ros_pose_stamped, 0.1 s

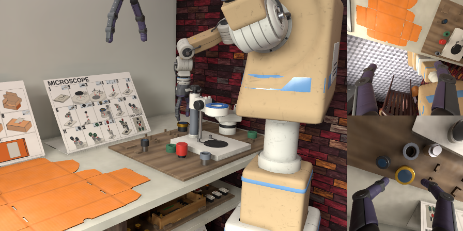R 497 -330 79, 0 0 -100, 0 100 0, 71, tips 0 -44 146, 0 43 146. L 350 291 438, 0 0 -100, 0 -100 0, 126, tips 0 75 146, 0 -74 147. Base. Camera -170 1021 452, 45 -86 -24, -88 -47 1
right_pose: {position: {x: 0.4965, y: -0.3302, z: 0.0790}, orientation: {x: 0.002, y: 1.000, z: 0.001, w: 0.001}}
right_gripper: {position: 0.0710}
right_thumb: {thumb_x: 0.0000, thumb_y: -0.0442, thumb_z: 0.1456}
right_index: {index_x: 0.0000, index_y: 0.0434, index_z: 0.1464}
left_pose: {position: {x: 0.3504, y: 0.2908, z: 0.4380}, orientation: {x: -1.000, y: 0.000, z: 0.001, w: 0.000}}
left_gripper: {position: 0.1261}
left_thumb: {thumb_x: 0.0000, thumb_y: 0.0746, thumb_z: 0.1460}
left_index: {index_x: 0.0000, index_y: -0.0741, index_z: 0.1465}
base: {forward: 0.0000, left: 0.0000, turn_left: 0.000}

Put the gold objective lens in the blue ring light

right_pose: {position: {x: 0.4962, y: -0.3304, z: 0.0593}, orientation: {x: 0.002, y: 1.000, z: 0.001, w: 0.000}}
right_gripper: {position: 0.0714}
right_thumb: {thumb_x: 0.0000, thumb_y: -0.0440, thumb_z: 0.1456}
right_index: {index_x: 0.0000, index_y: 0.0438, index_z: 0.1464}
left_pose: {position: {x: 0.3506, y: 0.2908, z: 0.4380}, orientation: {x: -1.000, y: 0.000, z: 0.001, w: 0.001}}
